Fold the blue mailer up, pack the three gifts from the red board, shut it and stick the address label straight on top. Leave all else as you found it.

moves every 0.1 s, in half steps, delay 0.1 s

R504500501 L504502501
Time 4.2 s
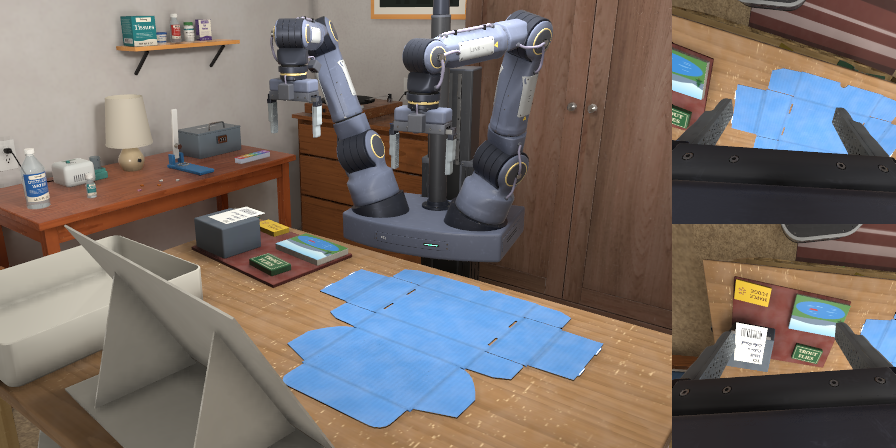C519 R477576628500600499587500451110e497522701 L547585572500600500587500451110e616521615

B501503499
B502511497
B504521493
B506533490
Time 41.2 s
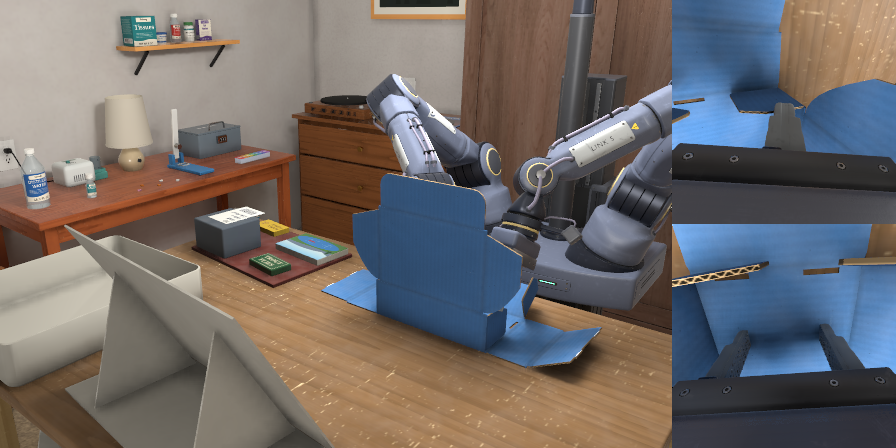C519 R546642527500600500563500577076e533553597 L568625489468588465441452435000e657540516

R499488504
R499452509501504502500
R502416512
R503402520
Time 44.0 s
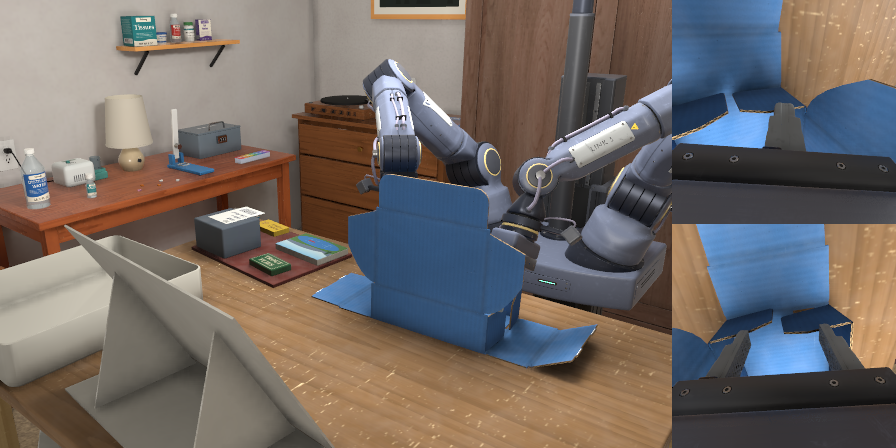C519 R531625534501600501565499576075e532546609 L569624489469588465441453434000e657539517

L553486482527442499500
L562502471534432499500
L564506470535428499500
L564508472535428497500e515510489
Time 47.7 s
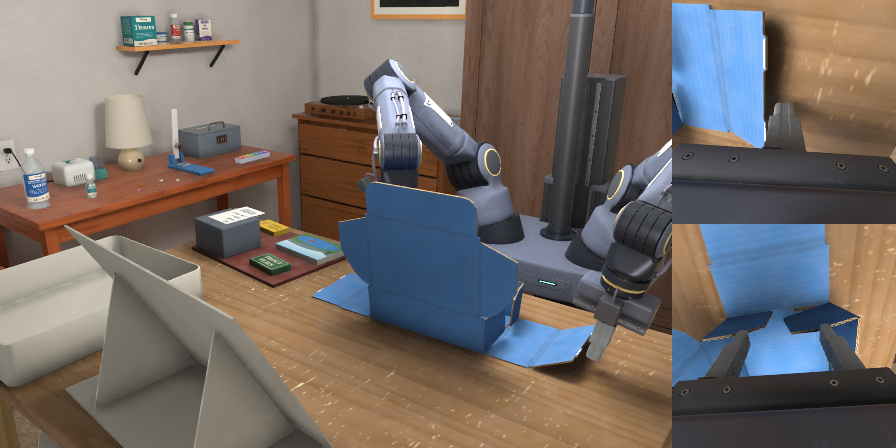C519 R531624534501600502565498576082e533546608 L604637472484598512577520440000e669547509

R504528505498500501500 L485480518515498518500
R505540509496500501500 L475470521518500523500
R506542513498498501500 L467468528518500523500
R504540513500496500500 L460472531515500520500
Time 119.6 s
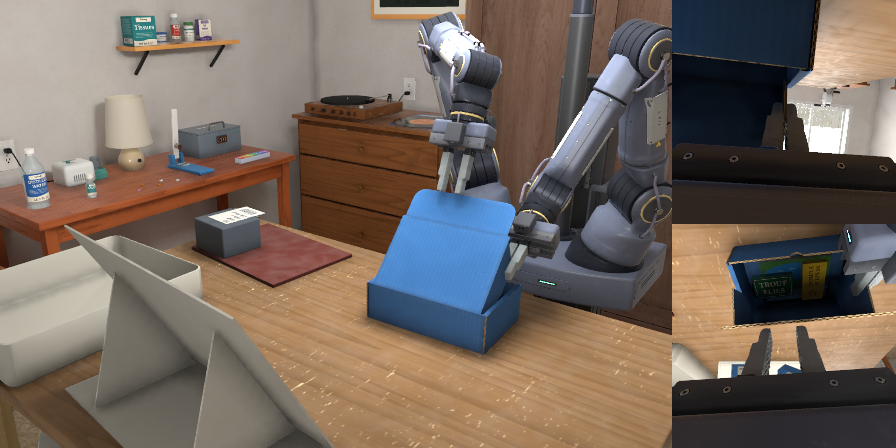C519 R555586533476592469580500439026e564521629 L575616504446541427581502442002e644524549

R516530522485500511500
R515530520478500516500 L500502500500500500500
R511524515475500519500
R506518511477500518500
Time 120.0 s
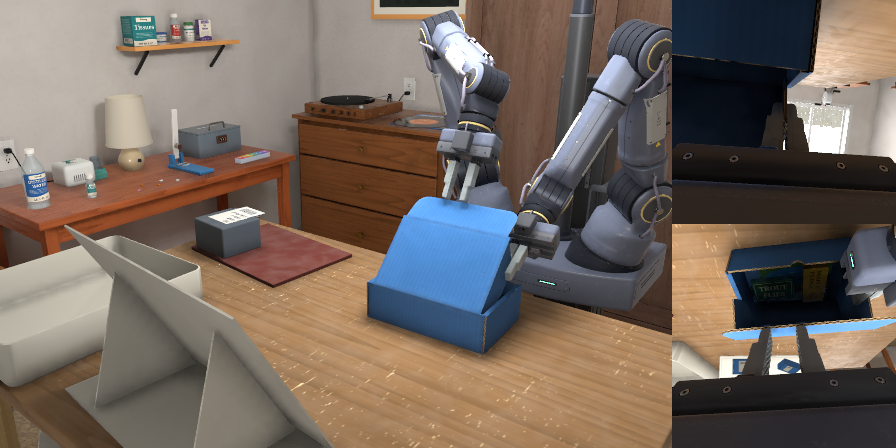C519 R558591537469586460580500439026e566520635 L575616505446541427581503441002e643524549

R504512505483500512500
L503500501
hold
hold
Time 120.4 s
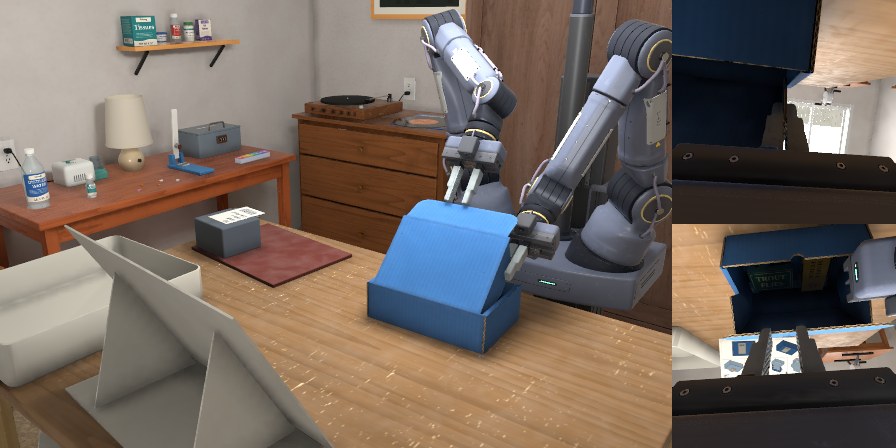C519 R559593538462577449580500440026e567520639 L575616504446540427581502441002e643524548

L503502501500500500524
hold
hold
hold
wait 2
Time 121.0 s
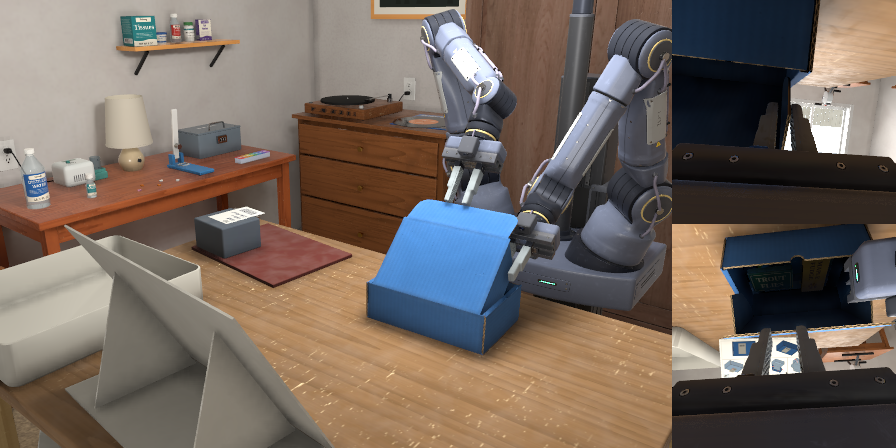C519 R559593539462578450580500440026e567520639 L575616504446540427581502441021e643524548

hold
L511494513
L525484532
L537476536500510487500
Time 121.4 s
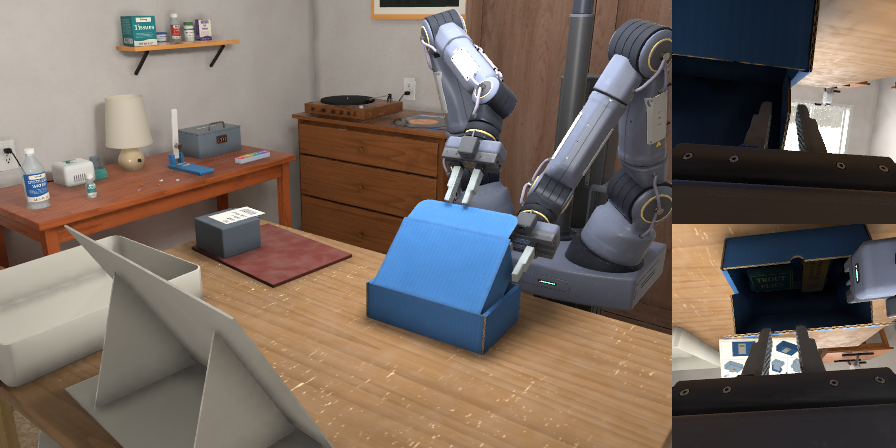C519 R559593538462578450580500440026e567520639 L576615505446541427581502441026e644524549

L545474527501522470500
L544478511502530461500
L533486497502532461500e609494518
L523492488500532462500
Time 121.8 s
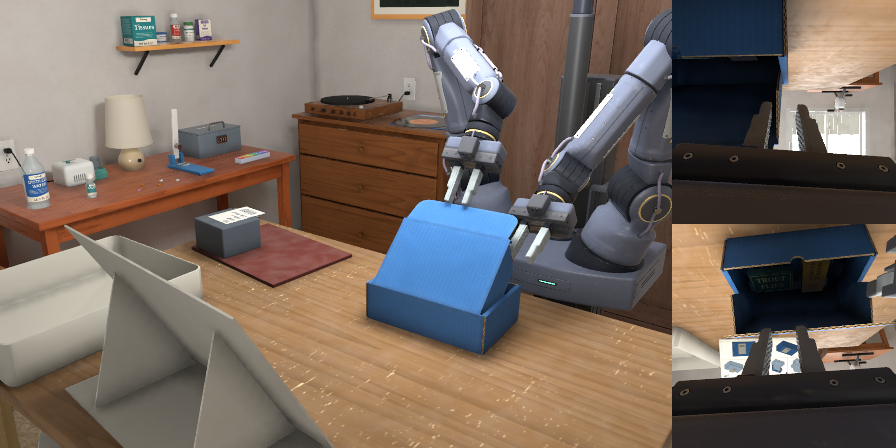C519 R559593538462578450580500439026e567520639 L584610511444551434572490431026e665520552

L519494487499530466500
L517496488501526470500
L518496490501524470500
L516496490501524470500
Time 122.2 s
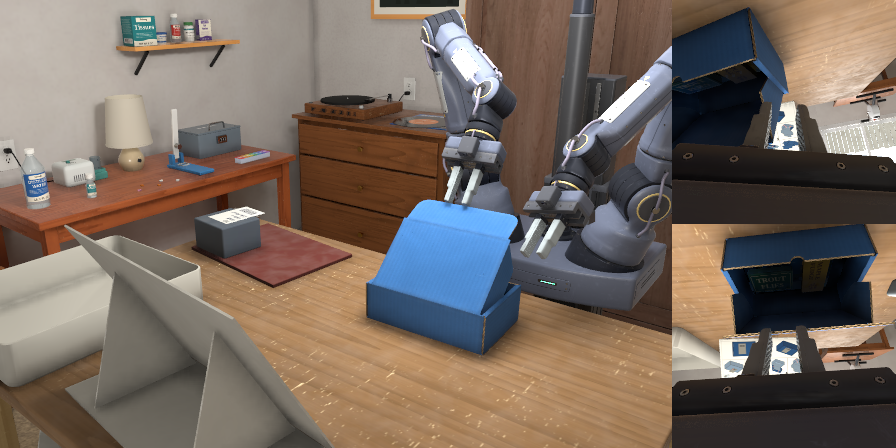C519 R559593538462578450580500439026e567520639 L589608508446564446552475418026e678520554

L510498486501526470500
L501500483501528472500
L494502481502528474500
L490502478504528473500
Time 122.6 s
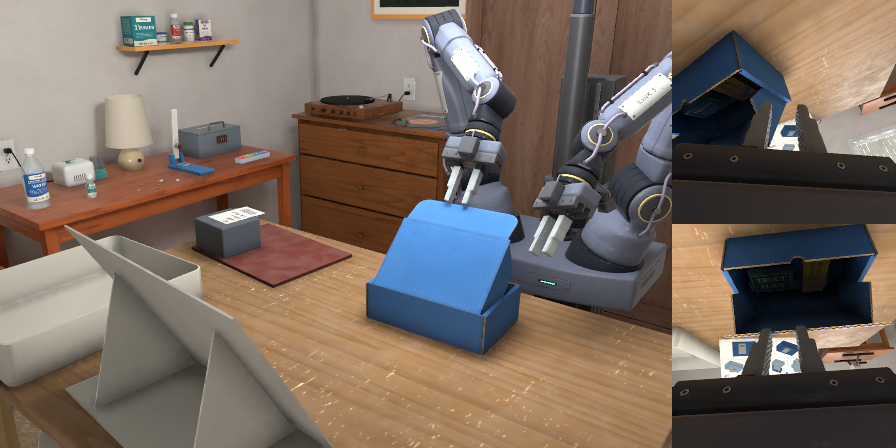C519 R559593538462578450580500439026e567520639 L591606505451575456530467411026e680521554

L480502471504534469500e464504470
L468502460507540464500e446510453
L460502450510546461500
L452500446513554458500
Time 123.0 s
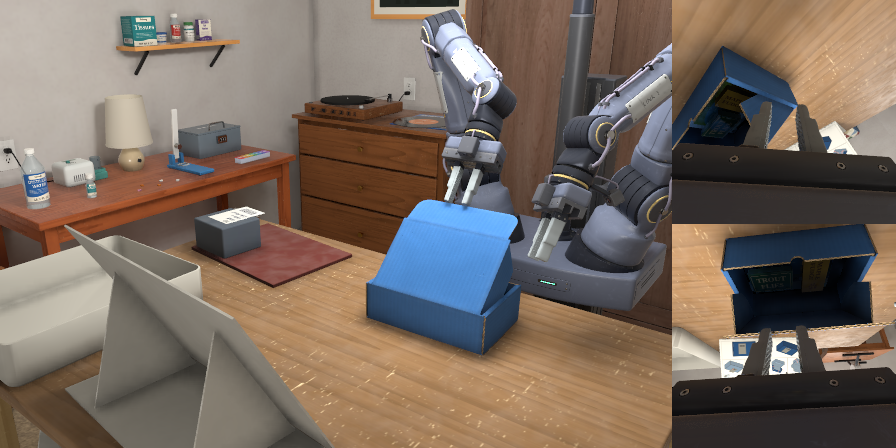C519 R559593538462578450580500439026e567520639 L586606498460586469501467406026e672521548

L449500443512556456500
L444502441508556455500
L433510451506550460500
L416522471500536475500
